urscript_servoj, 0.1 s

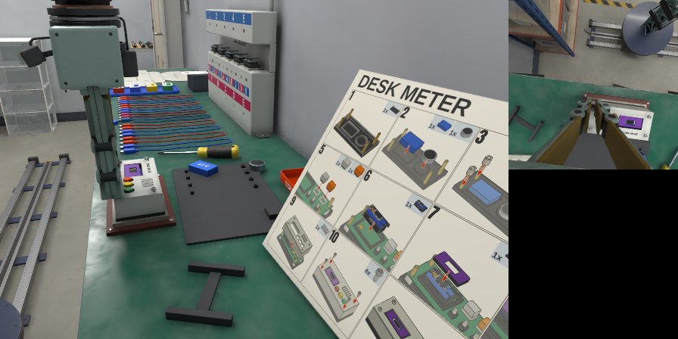R joints -14 39 111 0 30 144, 730 174 80, 0 0 -100, -77 64 0, 9. Torso joints 146. Base. Camera 1214 -178 346, -48 79 -40, 85 52 1
servoj([-0.2437, 0.6792, 1.9333, -0.0011, 0.5244, 2.5139])
rq_move(241)
set_torso([0.146])
set_base([0.000, 0.000, 0.0000])

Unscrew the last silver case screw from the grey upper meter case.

servoj([-0.2431, 0.6794, 1.9324, -0.0009, 0.5250, 2.5003])
rq_move(247)
